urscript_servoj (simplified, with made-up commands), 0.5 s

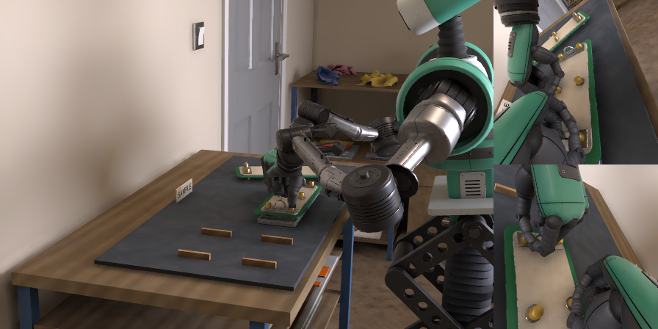R joints 45 33 -51 119 44 -74 13, 436 2 46, 2 2 -100, 65 76 3, 0, tips 17 40 104, 20 50 105, 6 44 66, -10 42 59, -21 41 53. L joints 41 61 -46 129 73 -61 -14, 382 105 46, 2 -1 -100, -37 93 -2, 0, tips 17 -40 103, 20 -51 105, 7 -44 68, -10 -40 61, -21 -40 55. Torso joints 230. Base. Camera -3 1742 600, 28 -92 -26, -96 -29 1
right: servoj([0.7857, 0.5687, -0.8826, 2.0816, 0.7631, -1.2992, 0.2332])
right: rq_move(255)
right: set_thumb([0.017, 0.040, 0.104])
right: set_index([0.020, 0.050, 0.105])
right: set_middle([0.006, 0.044, 0.066])
right: set_ring([-0.010, 0.042, 0.059])
right: set_little([-0.021, 0.041, 0.053])
left: servoj([0.7107, 1.0619, -0.7962, 2.2563, 1.2810, -1.0696, -0.2386])
left: rq_move(255)
left: set_thumb([0.017, -0.040, 0.103])
left: set_index([0.020, -0.051, 0.105])
left: set_middle([0.007, -0.044, 0.068])
left: set_ring([-0.010, -0.040, 0.061])
left: set_little([-0.021, -0.040, 0.055])
set_torso([0.230])
set_base([0.000, 0.000, 0.0000])

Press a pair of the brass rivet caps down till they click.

right: servoj([0.8148, 0.5717, -0.8686, 2.1003, 0.8079, -1.3524, 0.2270])
right: set_thumb([0.022, 0.066, 0.086])
right: set_index([0.025, 0.027, 0.088])
right: set_middle([0.006, 0.044, 0.064])
right: set_ring([-0.011, 0.043, 0.057])
right: set_little([-0.022, 0.042, 0.051])
left: servoj([0.7370, 1.0680, -0.7794, 2.2737, 1.3087, -1.1097, -0.2197])
left: rq_move(254)
left: set_thumb([0.022, -0.066, 0.086])
left: set_index([0.025, -0.028, 0.087])
left: set_middle([0.007, -0.045, 0.063])
left: set_ring([-0.010, -0.042, 0.056])
left: set_little([-0.021, -0.041, 0.051])
set_torso([0.228])
